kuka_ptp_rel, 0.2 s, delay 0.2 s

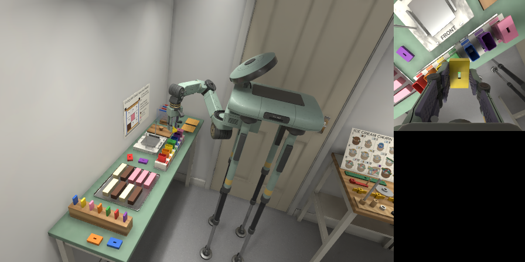R joints 64 109 -60 131 -56 99 -68, 520 43 195, 0 -1 -100, -60 -80 1, 33. Torso joints 617. Base. Camera 173 1206 947, 14 -84 -53, -96 -25 14

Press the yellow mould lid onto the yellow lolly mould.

PTP_REL {A1 -4.07, A2 -0.69, A3 -1.75, A4 0.19, A5 -1.75, A6 -0.28, A7 -4.22}
GRIP(1.5)
